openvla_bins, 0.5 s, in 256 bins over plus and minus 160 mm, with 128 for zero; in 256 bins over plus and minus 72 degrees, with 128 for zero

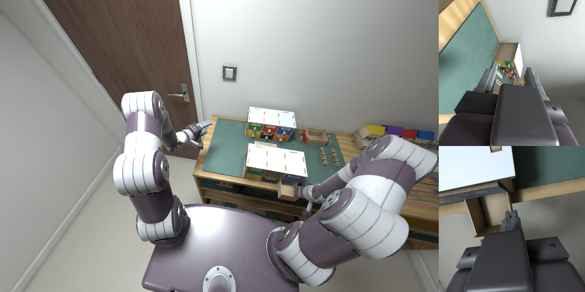R 404 244 756, 7 30 95, 98 16 -12, 2. L -69 -101 794, 62 -40 68, 39 -59 -71, 60. Base. Camera 823, 0 -59 -81

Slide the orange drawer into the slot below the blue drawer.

133 110 145 128 128 128 49 128 128 128 128 128 128 162 128 128 128
